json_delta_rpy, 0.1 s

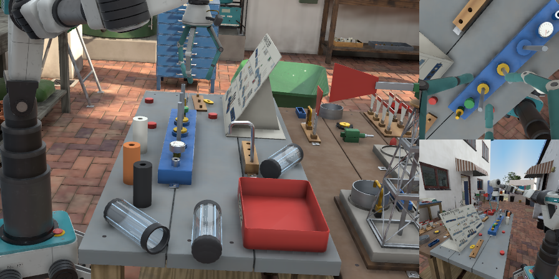R 457 -337 211, 0 0 -100, -98 18 0, 63, tips 0 -38 200, 33 19 200, -33 19 200. Base. Camera -107 -1674 574, 39 85 -36, 91 -40 6

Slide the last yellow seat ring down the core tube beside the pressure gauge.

{"arm": {"position": {"x": 0.0, "y": 1.2, "z": 0.4}, "grip": 0.37}, "base": {"forward": 6.7, "left": 2.7, "turn_left": 0.0}}
